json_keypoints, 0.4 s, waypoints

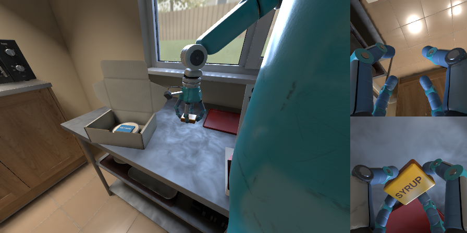R 305 -438 109, 0 0 -100, 26 -96 1, 41, tips 0 -27 121, 33 0 123, 0 27 121, -33 0 123. L 348 140 248, 7 0 -100, -52 85 -4, 52, tips 0 33 123, 33 0 123, 0 -33 123, -33 0 123. Base. Head -56 30. Camera 126 -75 344, 48 -72 -50, -83 -56 0
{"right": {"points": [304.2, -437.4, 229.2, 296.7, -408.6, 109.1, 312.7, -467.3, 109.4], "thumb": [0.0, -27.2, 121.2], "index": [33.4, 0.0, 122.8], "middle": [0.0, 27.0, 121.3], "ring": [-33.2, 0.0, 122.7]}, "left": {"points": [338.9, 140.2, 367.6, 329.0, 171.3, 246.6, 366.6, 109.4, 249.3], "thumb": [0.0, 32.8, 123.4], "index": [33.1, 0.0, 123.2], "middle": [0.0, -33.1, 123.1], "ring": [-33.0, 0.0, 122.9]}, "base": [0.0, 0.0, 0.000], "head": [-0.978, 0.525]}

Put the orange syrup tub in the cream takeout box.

{"right": {"points": [385.4, -345.1, 243.1, 377.7, -323.6, 123.1, 393.4, -366.6, 123.1], "thumb": [0.0, -24.5, 120.8], "index": [20.9, 0.0, 119.7], "middle": [0.0, 21.1, 119.5], "ring": [-21.1, 0.0, 119.7]}, "left": {"points": [339.2, 140.4, 367.7, 329.2, 171.8, 246.6, 367.1, 109.3, 249.4], "index": [33.7, 0.0, 123.6], "middle": [0.0, -33.8, 123.5], "ring": [-33.7, 0.0, 123.4]}, "base": [-0.2, 0.0, 0.000]}
